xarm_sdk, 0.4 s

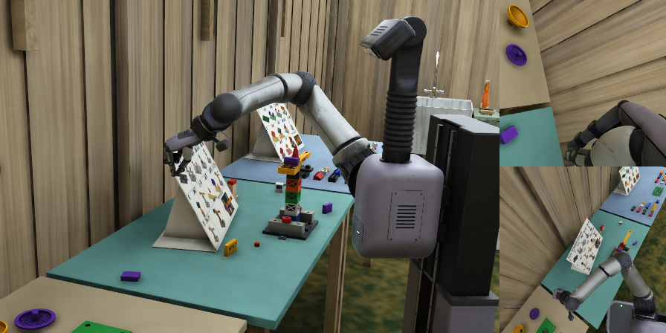R 539 -129 293, 11 -27 -96, 99 2 11, 0, tips 12 34 104, 15 42 105, 5 37 58, -8 35 51. Base. Camera 487 1208 651, -9 -96 -25, -100 8 4
arm.set_servo_cartesian([538.6, -128.8, 293.0, 173.5, 15.9, 89.2])
arm.set_gripper_position(0)
arm.move_thumb(12.2, 34.0, 104.2)
arm.move_index(15.3, 42.4, 105.4)
arm.move_middle(5.2, 36.7, 57.7)
arm.move_ring(-8.1, 34.6, 51.3)
base.move(0.0, 0.0, 0.0)

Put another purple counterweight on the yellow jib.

arm.set_servo_cartesian([558.1, -133.2, 255.2, 174.4, 20.1, 87.9])
arm.set_gripper_position(117)
arm.move_thumb(11.9, 15.2, 105.0)
arm.move_index(13.8, 63.1, 107.1)
arm.move_middle(5.2, 36.7, 60.2)
arm.move_ring(-8.1, 34.0, 53.3)
base.move(-0.1, -0.1, 0.0)
